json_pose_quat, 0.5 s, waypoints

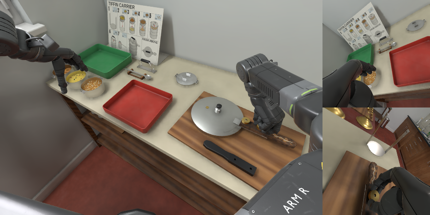R 519 -449 871, 1 0 -100, -66 -75 -1, 19, tips 16 30 124, 23 63 125, 6 64 125, -10 40 61, -21 40 56. L 467 193 1051, 0 0 -100, -100 0 0, 96, tips 15 12 123, 21 -106 124, 4 -106 125, -13 -107 122, -28 -104 102. Base. Camera 118 -206 1368, 64 20 -75, 22 -97 -7
{"right": {"position": [0.519, -0.449, 0.871], "rotation": [0.002, -0.936, 0.353, -0.002], "gripper": 0.019, "thumb": [0.016, 0.030, 0.124], "index": [0.023, 0.063, 0.125], "middle": [0.006, 0.064, 0.125], "ring": [-0.010, 0.040, 0.061], "little": [-0.021, 0.040, 0.056]}, "left": {"position": [0.467, 0.193, 1.051], "rotation": [0.001, 0.707, -0.707, -0.001], "gripper": 0.096, "thumb": [0.015, 0.012, 0.123], "index": [0.021, -0.106, 0.124], "middle": [0.004, -0.106, 0.125], "ring": [-0.013, -0.107, 0.122], "little": [-0.028, -0.104, 0.102]}, "base": [0.000, 0.000, 0.000]}

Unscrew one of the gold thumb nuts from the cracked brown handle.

{"right": {"position": [0.518, -0.449, 0.871], "rotation": [0.003, -0.986, -0.168, -0.001], "gripper": 0.004, "thumb": [0.015, 0.039, 0.122], "index": [0.023, 0.061, 0.124], "middle": [0.006, 0.060, 0.124], "ring": [-0.010, 0.041, 0.058], "little": [-0.021, 0.041, 0.052]}, "left": {"position": [0.466, 0.193, 1.051], "rotation": [0.000, 0.707, -0.707, -0.002]}}
